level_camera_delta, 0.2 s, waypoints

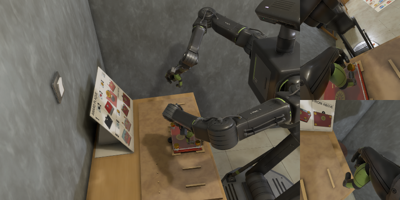R 35 863 1276, -1 100 0, -68 -1 73, 21, tips 17 22 106, 17 72 108, 7 43 74, -10 41 65, -21 39 60. L 112 941 906, 0 100 -1, -98 0 -21, 17, tips 17 -25 106, 17 -69 108, 7 -44 74, -10 -40 66, -22 -39 60. Base. Camera 992, -7 59 80, 99 11 0

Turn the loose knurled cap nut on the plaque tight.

R500500500t500501500i500500500m500500499r500500500l501500499 L500500500500443500501t501501500i499499500m500500500r500501500l500500500 B500500500
